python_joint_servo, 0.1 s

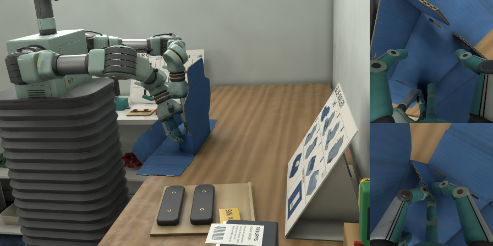R joints 93 12 -114 107 -146 95 76, 510 -45 52, 40 -15 -90, -91 2 -41, 0, tips 0 -5 146, 10 2 144, -5 3 146. L joints 84 28 -89 105 -131 108 103, 472 98 87, 0 -1 -100, 49 87 0, 96, tips 0 56 146, 48 -28 147, -48 -28 147. Torso joints 343. Base. Camera 920 -1463 583, -26 92 -30, 97 24 -9
right.servo_j([1.631, 0.211, -1.984, 1.870, -2.548, 1.665, 1.332])
right.gripper.move(0.000)
right.move_thumb(0.000, -0.005, 0.146)
right.move_index(0.010, 0.002, 0.144)
right.move_middle(-0.005, 0.003, 0.146)
left.servo_j([1.460, 0.490, -1.553, 1.829, -2.284, 1.891, 1.796])
left.gripper.move(0.096)
left.move_thumb(0.000, 0.056, 0.146)
left.move_index(0.048, -0.028, 0.147)
left.move_middle(-0.048, -0.028, 0.147)
torso.move(0.343)
base.move(0.000, 0.000, 0.000)

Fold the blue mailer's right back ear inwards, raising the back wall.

right.servo_j([1.604, 0.253, -1.943, 1.842, -2.480, 1.607, 1.273])
right.gripper.move(0.036)
right.move_thumb(0.000, 0.021, 0.127)
right.move_index(-0.021, -0.012, 0.118)
right.move_middle(0.027, -0.016, 0.114)
left.servo_j([1.475, 0.626, -1.450, 1.899, -2.182, 1.892, 1.787])
left.gripper.move(0.097)
left.move_index(0.049, -0.028, 0.147)
left.move_middle(-0.049, -0.029, 0.147)
